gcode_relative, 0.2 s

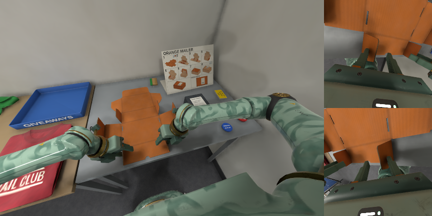R 349 -84 67, 8 40 -91, 0 -91 -40, 51. L 351 89 68, 9 -42 -90, 0 -91 42, 50. Base. Head -16 49. Camera 149 -21 548, 63 -18 -76, -27 -96 0

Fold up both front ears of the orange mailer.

T1 G91 G1 X1.3 Y15.9 Z-6.7 A0.0 B2.5 C1.5 S50.4
T2 G91 G1 X0.7 Y-15.9 Z-7.3 A0.0 B2.6 C-1.5 S49.8
